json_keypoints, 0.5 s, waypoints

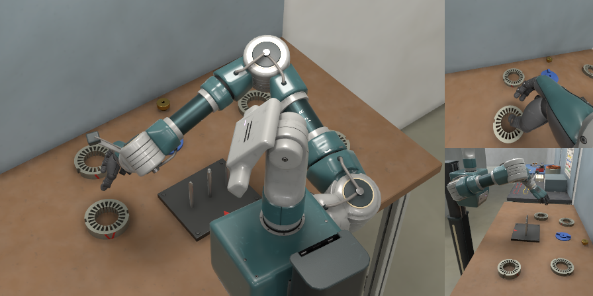R 492 184 141, 16 46 -87, 86 -50 -10, 37, tips 15 20 124, 24 72 126, 6 73 125, -10 40 66, -21 39 60. Base. Camera -609 477 1420, 60 -32 -73, -49 -87 -1
{"arm": {"points": [472.2, 129.0, 246.0, 467.0, 198.8, 144.3, 516.3, 170.1, 138.4], "thumb": [15.2, 19.9, 124.4], "index": [23.8, 71.6, 125.6], "middle": [6.5, 72.9, 125.3], "ring": [-9.7, 39.9, 66.2], "little": [-21.5, 39.0, 59.6]}, "base": [0.0, 0.0, 0.000]}

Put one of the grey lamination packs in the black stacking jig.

{"arm": {"points": [527.2, 159.9, 164.8, 493.0, 202.5, 54.7, 544.8, 192.7, 47.7], "thumb": [15.2, 22.7, 124.0], "index": [23.4, 71.1, 125.1], "middle": [6.5, 71.4, 124.9], "ring": [-9.7, 40.9, 66.2], "little": [-20.4, 39.0, 59.7]}, "base": [-0.1, -0.2, 0.000]}
